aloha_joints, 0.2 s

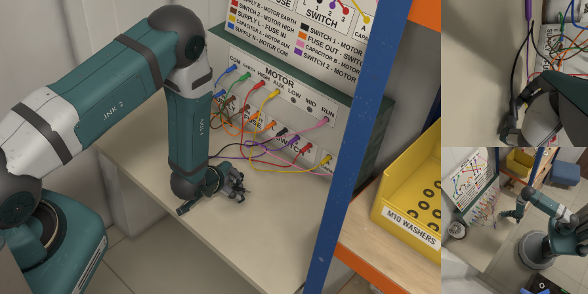R joints 25 71 113 -59 -58, 520 -242 802, 21 -66 -72, 95 30 0, 6, tips 17 31 107, 18 60 108, 7 45 63. Torso joints 759. Base. Camera -256 -394 1717, 69 19 -70, 28 -96 1
[0.444, 1.235, 1.974, -1.023, -1.018, 0.07, 0.017, 0.031, 0.107, 0.018, 0.060, 0.108, 0.007, 0.045, 0.063, 0.759, 0.000, 0.000, 0.000]

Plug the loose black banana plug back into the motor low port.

[0.444, 1.235, 1.973, -1.023, -1.018, 0.13, 0.017, 0.027, 0.107, 0.017, 0.065, 0.107, 0.007, 0.045, 0.069, 0.759, 0.000, 0.000, 0.000]
